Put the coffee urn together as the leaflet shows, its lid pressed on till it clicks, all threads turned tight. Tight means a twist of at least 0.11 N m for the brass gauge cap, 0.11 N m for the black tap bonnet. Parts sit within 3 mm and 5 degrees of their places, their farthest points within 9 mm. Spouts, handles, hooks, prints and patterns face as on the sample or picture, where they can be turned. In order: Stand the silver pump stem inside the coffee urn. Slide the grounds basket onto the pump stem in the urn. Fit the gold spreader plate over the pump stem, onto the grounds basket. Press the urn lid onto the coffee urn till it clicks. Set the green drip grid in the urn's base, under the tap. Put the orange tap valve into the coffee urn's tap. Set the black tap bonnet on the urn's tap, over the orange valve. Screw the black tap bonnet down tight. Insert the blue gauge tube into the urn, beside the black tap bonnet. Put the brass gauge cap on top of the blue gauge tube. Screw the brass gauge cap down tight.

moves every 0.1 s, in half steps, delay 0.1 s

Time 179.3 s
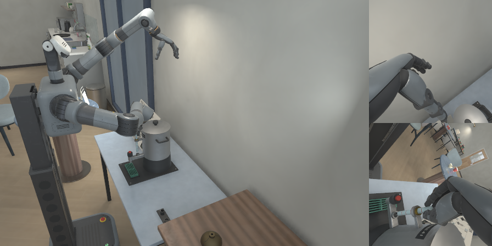C528 R423708596509595531406498533007t517534624i524557625m506556624r487541560e437636493 L473587607500600500408500461096t517513622i529394623m506393625r482393621e379580631

R500518500e499510503
R500516500
R500514500
R500510500
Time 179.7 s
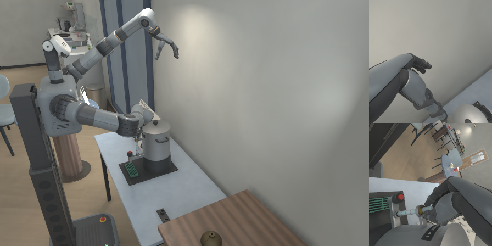C528 R423712596509595531405499533007t517534624i524557625m506556624r487541560e437638494 L473587607500600500408500461096t517513622i529394623m506393625r482393621e379580631

hold
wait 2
R500500500t501505499i500496499m500499500
Rt500502500i500499500
Rt500499500i500501500m500501500
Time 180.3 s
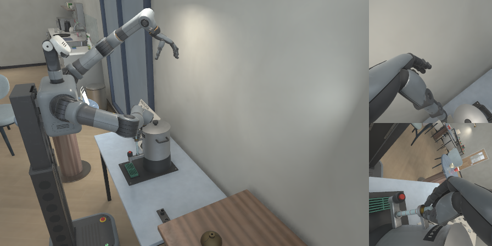C528 R423713596509595531405499533007t517534624i524558625m506557625r487541560e437638494 L473587607500600500408500461096t517513622i529394623m506393625r482393621e379580631

Rt500499500i500501500
Rt500498500i500502500m500502500
Rt500497500i500503500m500503500
Rt500495500i501507500m500507500r500500501
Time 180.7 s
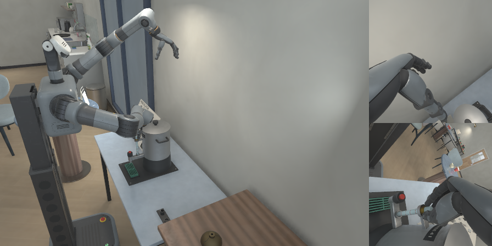C528 R423713596509595531405499533011t517531624i525559625m506558625r487541560e437638493 L473587607500600500408500461096t517513622i529394623m506393625r482393621e379580631

Rt500494500i501510500m500509500r500499504
R500498500i501507500r500499505
Rt500498499i500502500r500500504
Rt500500499r500500503
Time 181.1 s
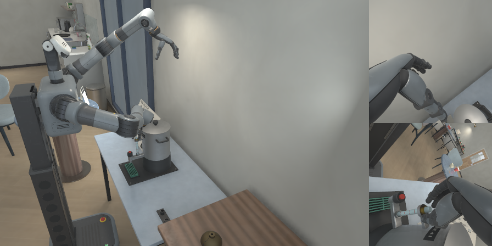C528 R423713596509595531405499533026t517526624i525568625m506567625r487540564e437638493 L473587607500600500408500461096t517513622i529394623m506393625r482393621e379580631

R499494498t500498500i500502500m500502500
R497478493t500492500i501508500m500508500
R496460486500502500500
R497444479502504499500
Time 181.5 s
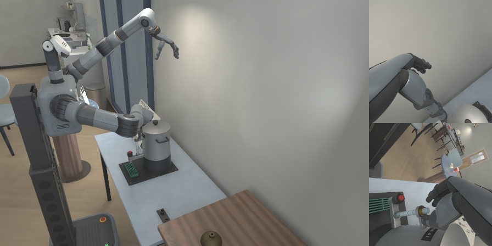C528 R423710595509595531406499533035t517521624i526573625m506573625r487540566e437637492 L473587607500600500408500461096t517513622i529394623m506393625r482393621e379580631

R503432472502510499500e492456458
R523424463502520499500e485448446
R546424456502528499500e475448433
R564432452502532499500e471454434
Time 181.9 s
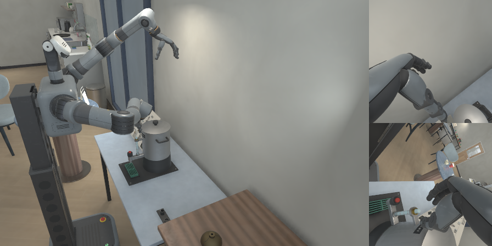C528 R426695589514594531410499543042t517518624i526576625m506576625r487540566e435628483 L473587607500600500408500461096t517513622i529394623m506393625r482393621e379580631

R575442452502536499500
R582450453502538499500
R581458455502538499500
R582462457503538497500
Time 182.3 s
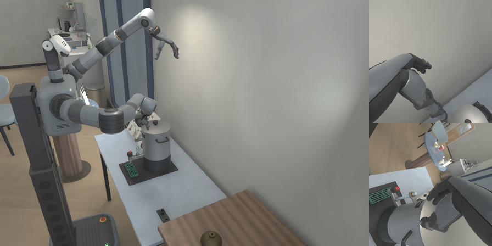C528 R443683578523593528424499565042t517518624i526576625m506576625r487540566e428619470 L473587607500600500408500461096t517513622i529394623m506393625r482393621e379580631

R581468460501538497500
R580470463501538497500
R576472464500540496500
R576474464502540495500
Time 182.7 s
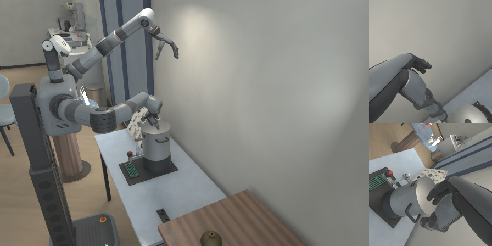C528 R460676569531592522446499584042t517518624i526576625m506576625r487540566e422615463 L473587607500600500408500461096t517513622i529394623m506393625r482393621e379580631

R576476464502538495500
R574478465500538496500e489484494
R575478467501538497500
R575480467501538497500
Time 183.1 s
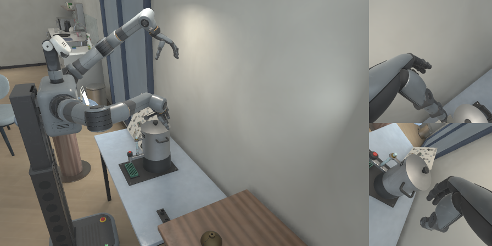C528 R476671561539591512472499596042t517518624i526576625m506576625r487540566e419612460 L473587607500600500408500461096t517513622i529394623m506393625r482393621e379580631

R577482466500540496500
R577482466498540495500
R577482466498538496500
R579484465500538496500
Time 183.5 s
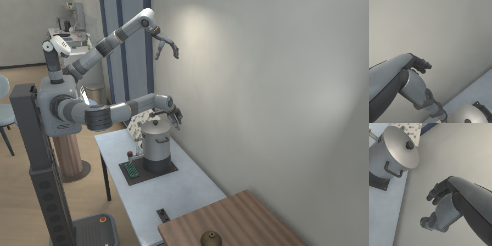C528 R495666552543590498505500600042t517518624i526576625m506576625r487540566e419611461 L473587607500600500408500461096t517513622i529394623m506393625r482393621e379580631

R579484467500538496500
R581484466498538495500
R585484465498540495500
R587486464498540496500
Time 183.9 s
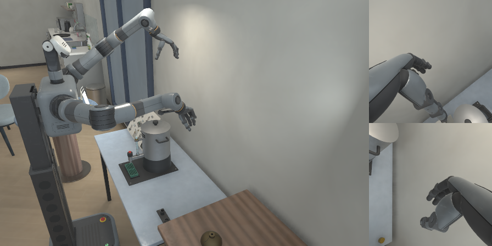C528 R510663545543589487529500596042t517518624i526576625m506576625r487540566e422612463 L473587607500600500408500461096t517513622i529394623m506393625r482393621e379580631

R590488462498538496500e527504536
R593490459496538495500e530504544
R597490457496538495500e531510550
R599496456498536496500e536516561
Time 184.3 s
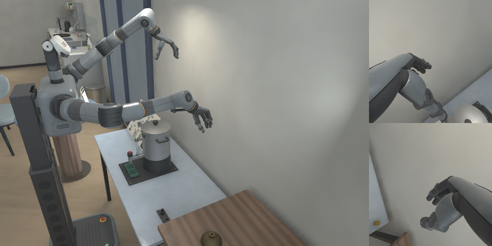C528 R530660536539588474556500583042t517518624i526576625m506576625r487540566e428614471 L473587607500600500408500461096t517513622i529394623m506393625r482393621e379580631

R597502457498532496500e534520568
R588512457496528495500e532522571
R571524462497520497500
R543528474498512496500
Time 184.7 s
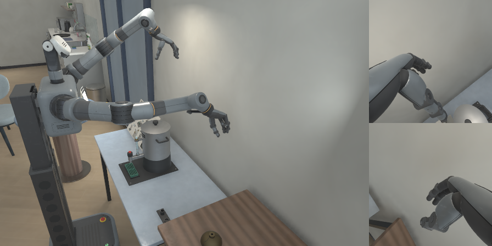C528 R549661526534587464573500568042t517518624i526576625m506576625r487540566e435617485 L473587607500600500408500461096t517513622i529394623m506393625r482393621e379580631

R520526485499504498500
R506516493
hold
hold
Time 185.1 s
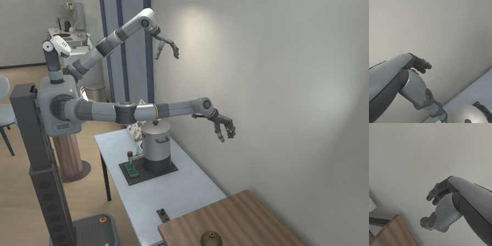C528 R553666523533587463575500566042t517518624i526576625m506576625r487540566e437621491 L473587607500600500408500461096t517513622i529394623m506393625r482393621e379580631

hold
hold
hold
R499502498 L499502498
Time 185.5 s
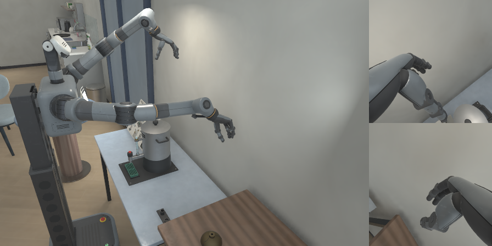C528 R553666523533587463575500566042t517518624i526576625m506576625r487540566e437621491 L473587607500600500408500461096t517513622i529394623m506393625r482393621e379580631

R497508499e499506498 L499506498e502510499
R498514501e500514500 L500514500e502518499
R501520502e500522500 L501522502e500524500
R501526502e500528500 L501528502e500528500
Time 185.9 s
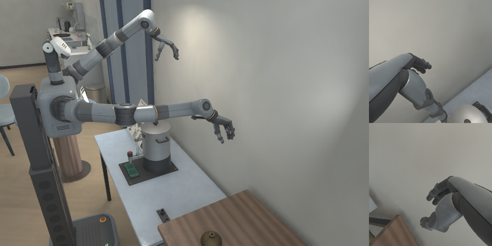C528 R553669523533587463575500566042t517518624i526576625m506576625r487540566e437624491 L473590607500600500408500461096t517513622i529394623m506393625r482393621e379583631

R500534500e500534500 L499534503e500534500
R500540500e500540500 L498540501e500540500
R500544500e500544500 L497544499e499544503
R498550501e500546500 L499550498e500546504
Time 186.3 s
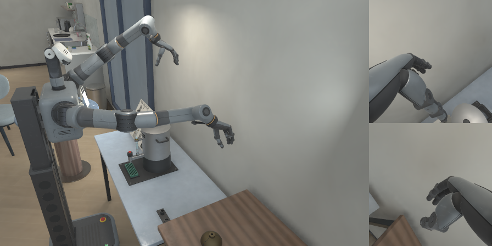C528 R553676523533587463575500566042t517518624i526576625m506576625r487540566e437630491 L473597607500600500408500461096t517513622i529394623m506393625r482393621e379589631

R500554500e500548500 L500554500e501546506
R500546500e500544500 L501548502e501544502
R500542500e500542500 L501542502e500542500
R499540498e499542498 L498540501e500542500
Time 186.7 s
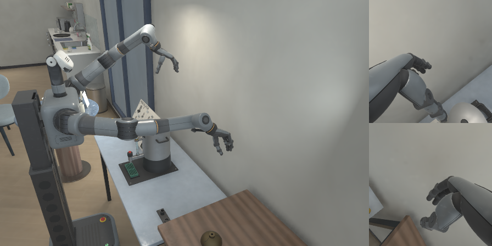C528 R553687523533587463575500566042t517518624i526576625m506576625r487540566e437640491 L473608607500600500408500461096t517513622i529394623m506393625r482393621e379599632

R497542499e500544500 L497542499e500542500
R498542501e500542500 L499542498e499542498
R500542500e500542500 L500542500e501542497
R500544500e500544500 L500544500e502544499
